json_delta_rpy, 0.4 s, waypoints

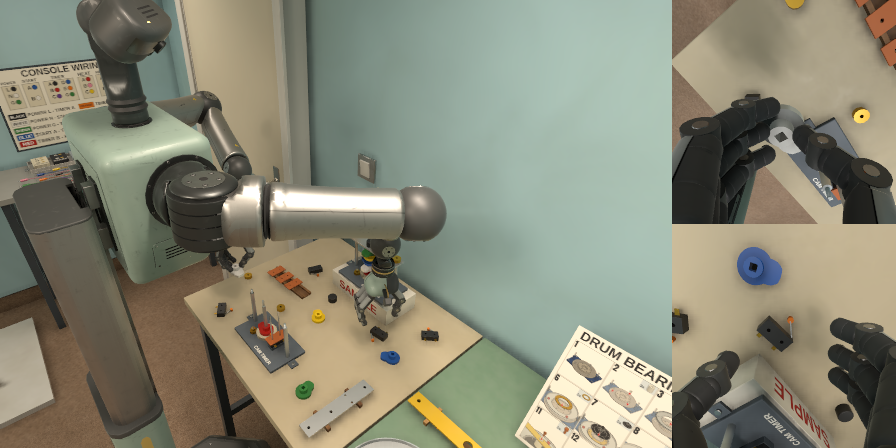R 507 -224 112, -2 1 -100, -86 51 2, 73, tips 0 -47 145, 23 45 146, 0 44 147, -23 45 146. L 288 176 160, -2 4 -100, 77 -64 -4, 18, tips 0 16 144, 23 -12 146, 0 -19 147, -23 -13 146. Base. Camera -138 -809 939, 54 65 -53, 77 -64 0

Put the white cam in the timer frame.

{"right": {"position": {"x": 108.9, "y": -77.6, "z": -41.6}, "rotation": {"roll": -0.5, "pitch": -1.0, "yaw": -12.3}, "thumb": {"thumb_x": 0.0, "thumb_y": -0.4, "thumb_z": 0.0}, "index": {"index_x": 0.0, "index_y": 0.6, "index_z": 0.0}, "middle": {"middle_x": 0.0, "middle_y": 0.3, "middle_z": 0.0}, "ring": {"ring_x": 0.0, "ring_y": -0.6, "ring_z": 0.7}}, "left": {"position": {"x": -1.1, "y": -46.4, "z": 13.2}, "rotation": {"roll": 0.1, "pitch": 0.1, "yaw": -24.9}, "grip": 0.02, "thumb": {"thumb_x": 0.0, "thumb_y": -2.4, "thumb_z": -0.7}, "index": {"index_x": 0.0, "index_y": 0.1, "index_z": 0.0}, "middle": {"middle_x": 0.0, "middle_y": 3.1, "middle_z": -0.7}, "ring": {"ring_x": 0.0, "ring_y": 0.1, "ring_z": 0.0}}, "base": {"forward": 0.0, "left": -0.1, "turn_left": 0.0}}
